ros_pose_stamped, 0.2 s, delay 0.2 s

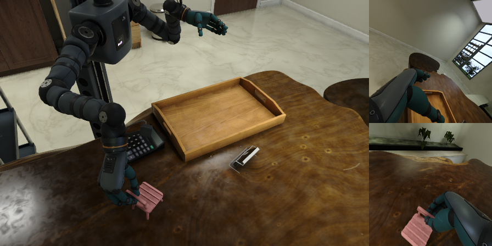R 447 -610 125, 35 9 -93, -7 -99 -12, 3, tips 16 37 124, 21 57 125, 3 54 124, -12 51 121, -27 53 109. L 479 101 277, 67 -67 -33, -71 -71 0, 96, tips 15 12 123, 21 -106 124, 4 -106 125, -13 -107 122, -28 -104 102. Camera 676 -915 736, -21 69 -69, 95 31 1
right_pose: {position: {x: 0.4471, y: -0.6102, z: 0.1249}, orientation: {x: -0.982, y: 0.046, z: -0.175, w: 0.053}}
right_gripper: {position: 0.0029}
right_thumb: {thumb_x: 0.0161, thumb_y: 0.0373, thumb_z: 0.1236}
right_index: {index_x: 0.0206, index_y: 0.0567, index_z: 0.1254}
right_middle: {middle_x: 0.0034, middle_y: 0.0536, middle_z: 0.1244}
right_ring: {ring_x: -0.0124, ring_y: 0.0505, ring_z: 0.1207}
right_little: {little_x: -0.0274, little_y: 0.0525, little_z: 0.1089}
left_pose: {position: {x: 0.4787, y: 0.1012, z: 0.2773}, orientation: {x: 0.754, y: -0.312, z: 0.534, w: 0.222}}
left_gripper: {position: 0.0960}
left_thumb: {thumb_x: 0.0150, thumb_y: 0.0120, thumb_z: 0.1231}
left_index: {index_x: 0.0211, index_y: -0.1056, index_z: 0.1242}
left_middle: {middle_x: 0.0040, middle_y: -0.1062, middle_z: 0.1253}
left_ring: {ring_x: -0.0126, ring_y: -0.1069, ring_z: 0.1215}
left_little: {little_x: -0.0281, little_y: -0.1044, little_z: 0.1022}

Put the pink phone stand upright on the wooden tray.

right_pose: {position: {x: 0.4493, y: -0.6017, z: 0.1676}, orientation: {x: -0.983, y: 0.027, z: -0.173, w: 0.057}}
right_gripper: {position: 0.0000}
right_thumb: {thumb_x: 0.0176, thumb_y: 0.0552, thumb_z: 0.1167}
right_index: {index_x: 0.0203, index_y: 0.0439, index_z: 0.1206}
right_middle: {middle_x: 0.0043, middle_y: 0.0480, middle_z: 0.1216}
right_ring: {ring_x: -0.0118, ring_y: 0.0488, ring_z: 0.1201}
right_little: {little_x: -0.0273, little_y: 0.0525, little_z: 0.1089}
left_pose: {position: {x: 0.4785, y: 0.1015, z: 0.2773}, orientation: {x: 0.754, y: -0.312, z: 0.534, w: 0.222}}
